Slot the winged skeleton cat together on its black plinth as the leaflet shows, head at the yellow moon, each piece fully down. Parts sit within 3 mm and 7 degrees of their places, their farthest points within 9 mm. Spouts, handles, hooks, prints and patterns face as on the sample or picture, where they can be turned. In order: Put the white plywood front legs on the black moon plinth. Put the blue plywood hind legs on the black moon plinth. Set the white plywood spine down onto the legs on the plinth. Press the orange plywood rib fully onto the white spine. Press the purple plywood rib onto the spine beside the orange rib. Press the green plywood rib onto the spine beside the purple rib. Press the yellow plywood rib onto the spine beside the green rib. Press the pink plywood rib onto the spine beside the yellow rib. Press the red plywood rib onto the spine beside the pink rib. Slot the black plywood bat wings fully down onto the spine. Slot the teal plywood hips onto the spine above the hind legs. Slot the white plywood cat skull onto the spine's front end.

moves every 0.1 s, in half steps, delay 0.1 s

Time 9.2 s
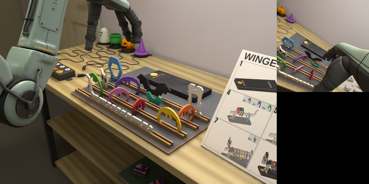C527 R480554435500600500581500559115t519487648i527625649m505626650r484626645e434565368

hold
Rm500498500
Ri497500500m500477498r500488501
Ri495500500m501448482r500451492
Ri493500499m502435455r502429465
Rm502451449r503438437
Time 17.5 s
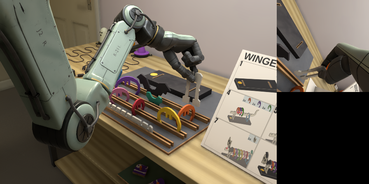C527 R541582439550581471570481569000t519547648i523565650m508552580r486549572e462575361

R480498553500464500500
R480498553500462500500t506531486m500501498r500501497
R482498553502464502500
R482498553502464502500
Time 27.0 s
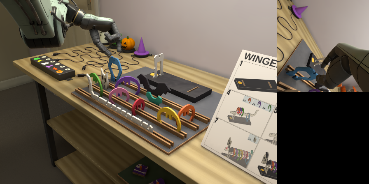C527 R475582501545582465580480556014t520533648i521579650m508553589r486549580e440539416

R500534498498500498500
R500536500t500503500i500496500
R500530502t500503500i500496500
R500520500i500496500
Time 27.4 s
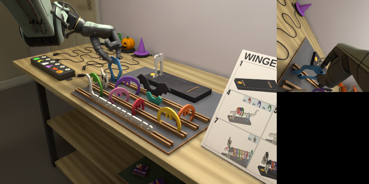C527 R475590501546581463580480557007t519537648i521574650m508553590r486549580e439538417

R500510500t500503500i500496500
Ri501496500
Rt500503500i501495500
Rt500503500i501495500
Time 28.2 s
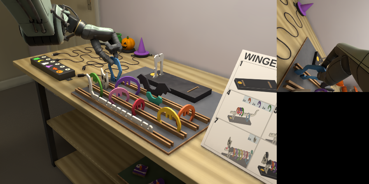C527 R475591501546581464580480557000t520542649i522565651m508553590r486549580e439538417

Rt501511496i502487495m500500498r500500498
Rt503524490i505476488m500499496r500500496
Rt504532486i506469484
Rm500500496r500500496
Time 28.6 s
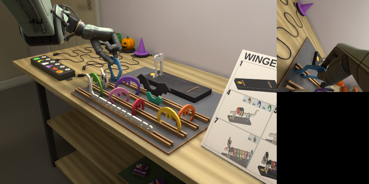C527 R475591501546581464580480557000t519544648i522562649m508552587r486549577e439538417

Rm500500496r500500497
Rm500500496r500500497
Rm500500496r500501497
hold
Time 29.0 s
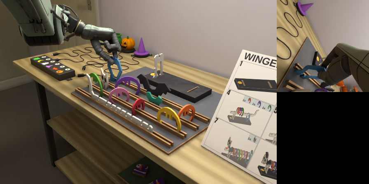C527 R475591501546581464580480557000t519545648i523562649m508552582r486549573e439538417

R500498498m500500496r500501497
R500492498
R502482500t505530487m500500497r500501497
R508472497500496500500
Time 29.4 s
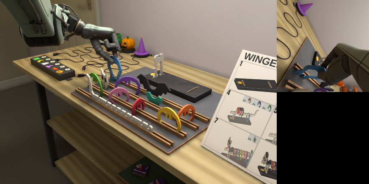C527 R475590501546581464580480557000t519545648i523562649m508552578r486550570e439539417

R515468494500490500500m500501498r500501498
R527472487500484500500
R536478482502478500500
R546486478502472500500
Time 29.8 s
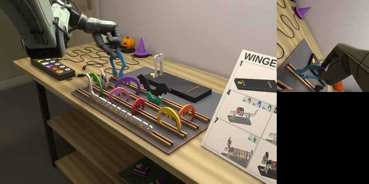C527 R479584500549581468574480564000t519545648i523562649m508553576r486551568e442545412

R551492476500468500500
R555496473500466500500
R557496473500466498500
R557496473502466498500
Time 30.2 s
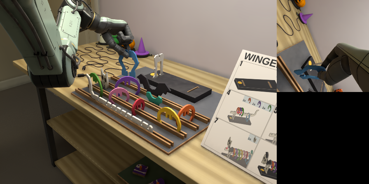C527 R491582495555582482557480580000t519545648i523562649m508553576r486551567e448558397

R555498473502466500500
R557498471500466500500
R557498473500464500500
R557498473502464500500
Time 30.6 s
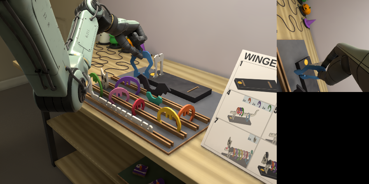C527 R503581489558582497533480592000t519545648i523562649m508553576r486551567e455567383

R557498473502466500500
R557498473500466500500
R557498473500466500500
R559498473502466500500t506531487m500501500r500501500
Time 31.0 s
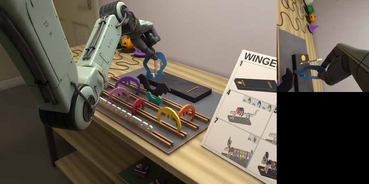C527 R517581484556582515505479598000t519545648i523562649m508553576r486551567e463572370

R559498473502466500500
R557498475500466500500
R557498475500464500500
R559498475500464500500
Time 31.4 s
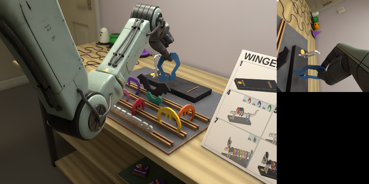C527 R528580479551581528482478596000t520545648i523563650m508554576r486552567e468572367

R559498475502466500500
R557502475500466500500
R559504475500464500500
R554508477500468500500
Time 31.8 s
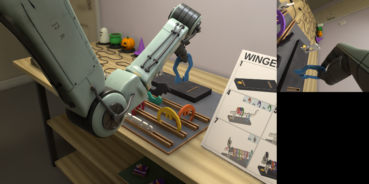C527 R541580474542581541457478588000t520545648i523563650m508554576r486552567e478570367

R544514481500474500500
R529516488500482500500
R515514494500490502500
R506510497
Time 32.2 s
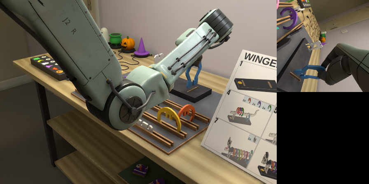C527 R549583471534580548443477579000t520545648i523563650m508554576r486552567e488566368

R502504498
hold
hold
R498500500500500498500
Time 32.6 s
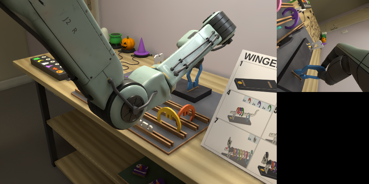C527 R549584471534581549442477578000t520545648i523563650m508554576r486552567e489566368

R498502500
R500502500498502496500
R500502500t507530486
R498504500500502496500
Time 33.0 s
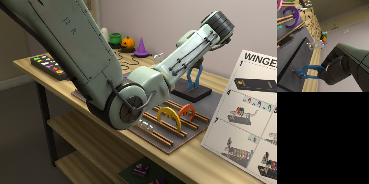C527 R549584471536580548442479579000t520545648i523563650m508554576r486552567e488566368

R500506500
R500508500
R500510498
R500514498
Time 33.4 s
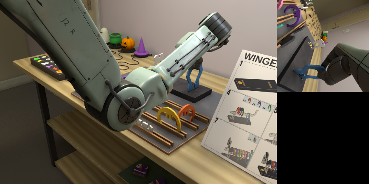C527 R549586471537580547442480579000t520545648i523563650m508554576r486552567e487567368

R500514500
R500510500498500500500
hold
hold
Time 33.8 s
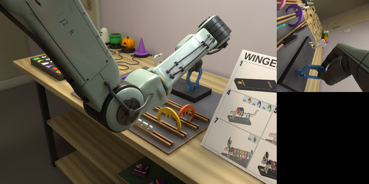C527 R549588470537580547442480579000t520545647i523563650m508554576r486552567e487567367

hold
R500508500
R502514500
R502518500
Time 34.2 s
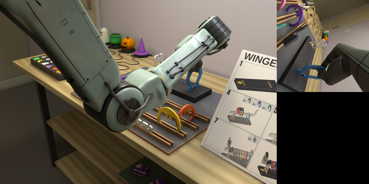C527 R549589471537580547442480579000t520545647i523563650m508554576r486552567e487567367

R500516502
R500512502
hold
hold
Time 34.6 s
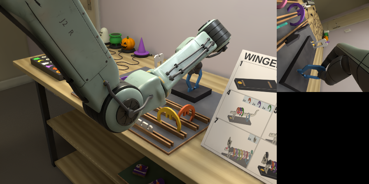C527 R549590471537580547442480579000t520545647i523563650m508554576r486552567e486567367

Rt504516495i503484494
Rt501500500i500499500
Rt500499500i499500500
Rt500499500i499500500
Rt501499500i500500499
Ri500500499
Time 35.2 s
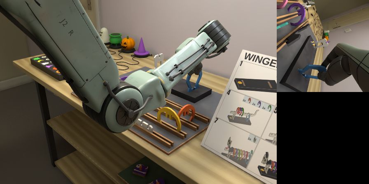C527 R549591471537580547442480579000t519543648i522565651m508554576r486552567e486567367

Rt500495500i499505499m500500501r500500501
Rt500490500i498512499m500499506r500498505
Rt500488500i497515499m500500506r500497508
Rt500493501i498510501m500499505r500497508
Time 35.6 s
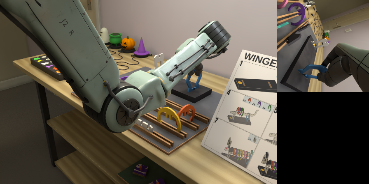C527 R549591471537580547442480579007t519537648i522572649m508554579r486551570e486567367

Rt500499501i499504501m500497506r500499506
Rm500498506r500500504
Rm500499505r500500503
Ri500499500
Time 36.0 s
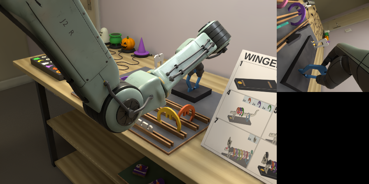C527 R549591471537580547442480579013t519533649i520580650m508551585r486549578e486567367

Rm500501502
hold
Rm499501502
R500498498
R500488498e500490498
R500476500e500474500
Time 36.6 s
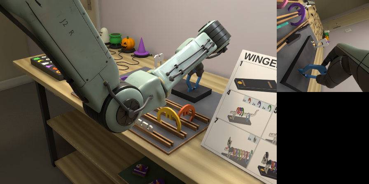C527 R549591471537580547442480579013t519533649i520579650m508552589r486548579e486567367

R500464500e500462500
R500456500e500458500
R500446500e502458502
R500454500e500460500
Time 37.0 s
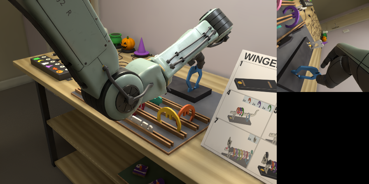C527 R549582471537580547442480579013t519533649i520579650m508552589r486548579e486560367

R500458500e500460500
R500462500e500460500
R500460500e500460500
R500460500e500460500
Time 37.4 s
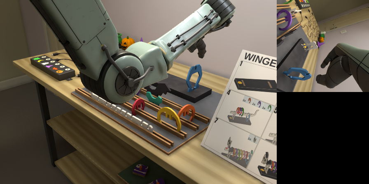C527 R549571471537580547442480579013t519533649i520579650m508552589r486548579e487549367

R500460500e500460500
R500460500e500460500
R500462500e500460500
R500460500e500460500
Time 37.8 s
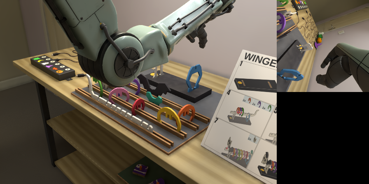C527 R549563471537580547442480579013t519533649i520579650m508552589r486548579e487542367

R500460500e500460500
R500462500e500460498
R500462500e500460498
R500468500e498460498
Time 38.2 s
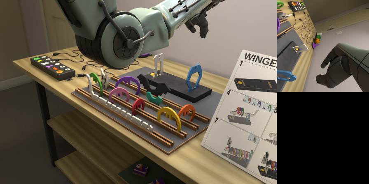C527 R549554471537580547442480579013t519533649i520579650m508552589r486548579e487531367

R500478500e498466498
R500490500
hold
hold
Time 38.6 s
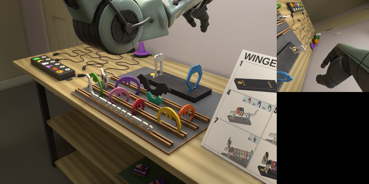C527 R549551471537580547442480579013t519533649i520579650m508552589r486548579e486527367

hold
hold
R491504495500494500500
R481512490500488500500
R470522482500480500500
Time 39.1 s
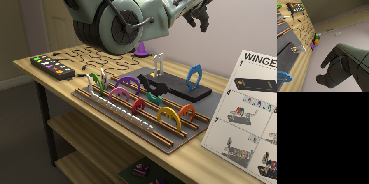C527 R549551470536580547441480578013t519533649i520579650m508552590r486548579e486527367

R459530477498472500500
R450536474498466498500
R447538474498464498500
R446540472498462500500
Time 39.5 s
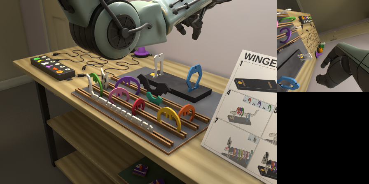C527 R540557466527580553427482565013t519533649i520579650m508552590r486548579e485528364

R448538472498462500500
R448538472496464500500
R449538474496464500500
R447540474496462500500
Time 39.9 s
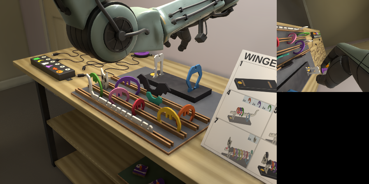C527 R527566460512581558411483543013t519533649i520579650m508552590r486548579e484529363

R447540474496462500500
R447538474498462500500
R447538474498462498500
R447538474496464498500
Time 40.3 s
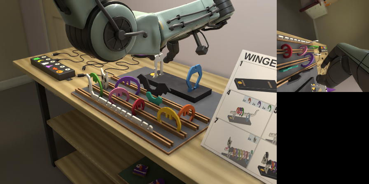C527 R515574454496582558403484516013t519533649i520579650m508552590r486548579e483529364

R447538476496464500500
R449538476496464500500
R449538476496464498500
R447536476498462498500
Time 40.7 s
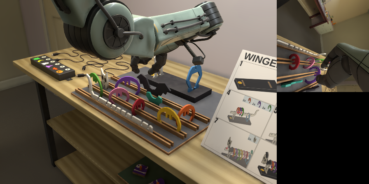C527 R502583448481583553402485489013t519533649i520579650m508552590r486548579e482529366

R447538476498462500500
R447538476496464500500
R447538476496464498500
R451536478498466498500
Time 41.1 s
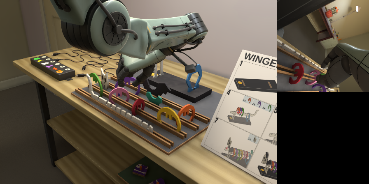C527 R490592443468584544409485462013t519533649i520579650m508552590r486549579e480528370

R455534481498470500500
R468528486498478500500
R481518490498486500500
R491508495
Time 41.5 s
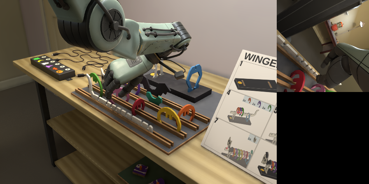C527 R480599438460584535419485443013t519533649i520579650m508552590r486549579e478527373

hold
R500500500
hold
R500502500t500502500i500498500
R500510500t500505500i500495500
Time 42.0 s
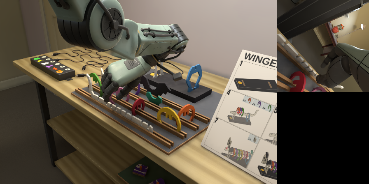C527 R479600437458584534421485441013t519533649i520579650m508552590r486549579e478527374

R502520500t500505500
R502528502t500505500i501494500
R500528502t500505500i501494500
R500524500t500504500i501495500
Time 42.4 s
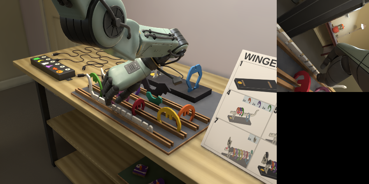C527 R479605438458584534421485441005t519539649i521573650m507553590r486549579e480526376

R500516498t500505500i500494500
Rt500505500i500495500
Rt500505500i501494500
R500500500t500503500i501495500
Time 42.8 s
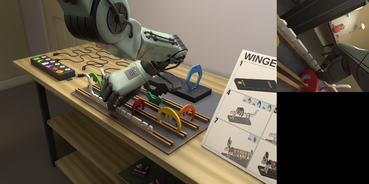C527 R479608437458584534421485441000t520544649i522567651m507553590r486549579e480525377

Rt500505498i501494498m500500499
Rt501511496i502489495m501500496r500500497
Rt502516494i503485493
R500498500m500500496r500500496
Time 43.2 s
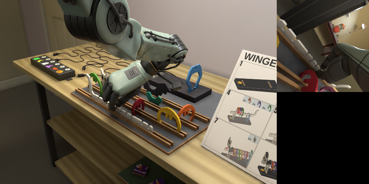C527 R479608437459584534421485441000t519545649i522565651m508553588r486549579e480525377

R500486500m500500496r500500497
R500474500i501484494m500500496r500500497
R500470500m500500496r500500497
R500472500m500500496r500501497
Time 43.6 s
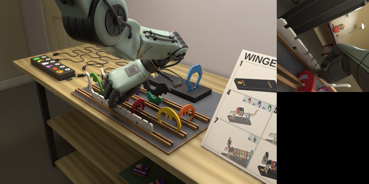C527 R479605438459584534421485441000t520546648i523565650m508553583r486549574e479526375

R500484500
R500494500m500500497r500501497
Rm500500497r500501497
hold
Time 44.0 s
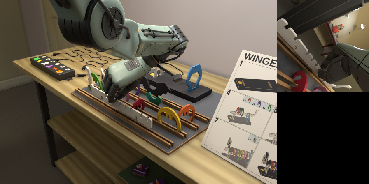C527 R479601438459585534421485441000t519546648i522565650m508553579r486550571e478527374

Rm500501498r500501498
R498492498500504500500
R495482495500512500500
R495468491502520498500
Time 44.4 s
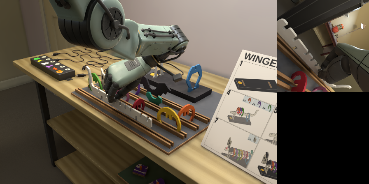C527 R479601438459584534420485442000t519546648i522565650m508554576r486551568e478527373

R495458489504528498500
R497456490502534500500
R502462496502536502500
R506466503502536502500
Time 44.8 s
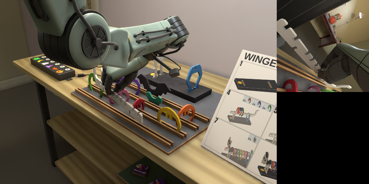C527 R478592436468585543410487459000t519546648i522565650m508554576r486551568e471533362

R511470509502538502500
R513474510502538502500
R515476510504536502500
R516476512504536502500
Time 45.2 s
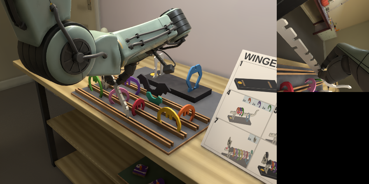C527 R481586438481584551402486486000t519546648i522565650m508554576r486551568e466535353

R518478514502538504500
R518480516502538504500
R518480516502536502500
R518480516502536502500
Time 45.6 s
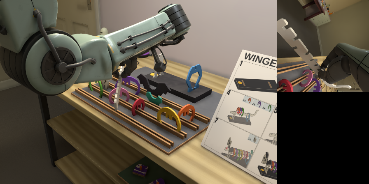C527 R486581441494583556402484514000t519546648i522565650m508554576r486551568e461537347

R520482516502538502500
R520482518502538502500
R521482520502536502500
R521484520500536502500
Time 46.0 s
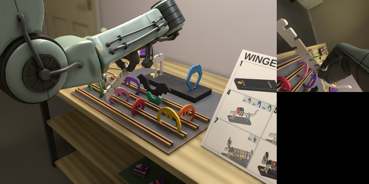C527 R491576445509583556410483540000t519546648i522565650m508554576r486551568e457537342

R521486520500538502500
R522486519502538502500t504514495r500501499
R522488519502536500500
R523488521500536500500
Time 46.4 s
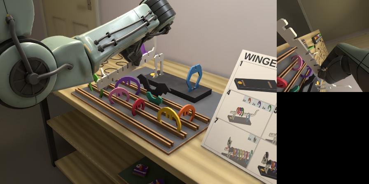C527 R497573450524583550428481567000t520546648i522565650m508554576r486551567e453537338

R523490523500538502500
R523490523500538502500
R523490523500536500500
R525490523500536500500
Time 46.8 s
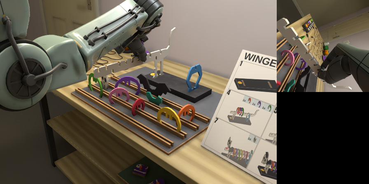C527 R503571454536584541450480584000t520546648i522565650m508554576r486552567e452537338

R525492523500536500500
R525494523500538500500
R527496525500538500500
R527496527498536500500
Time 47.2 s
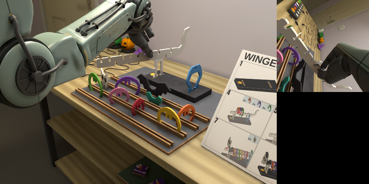C527 R508569458544584531472480594000t520546648i522565650m508554576r486552567e453537339

R527496525498536500500
R527496525500538500500
R527498525500538500500
R529496527498536500500
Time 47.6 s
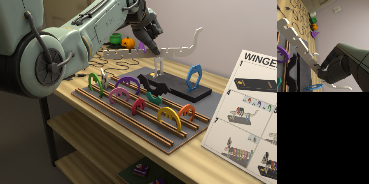C527 R514568463550585517500481598000t520546648i522565650m508554576r486552567e456537346

R530498529498536500500
R530502529498538500500
R531502526498538500500
R531502526498538500500
